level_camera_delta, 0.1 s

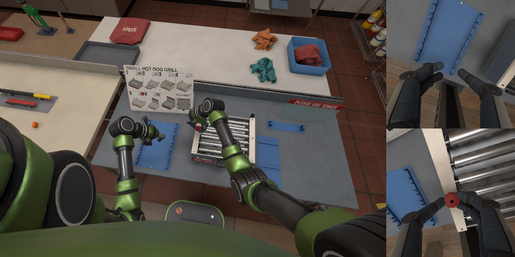R 24 843 447, 2 100 -2, 94 -3 -33, 17, tips 0 -17 144, 12 18 146, -12 17 146. L -192 804 354, 2 99 14, 98 -5 18, 27, tips 0 22 146, 12 -21 147, -12 -21 147. Base. Camera 1016, 0 88 47, 100 0 0

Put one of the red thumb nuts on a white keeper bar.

R501508500500500500486t500519492i500483493m500482493 L500500500500500500499t500500500i500500500m500500500 B500500500
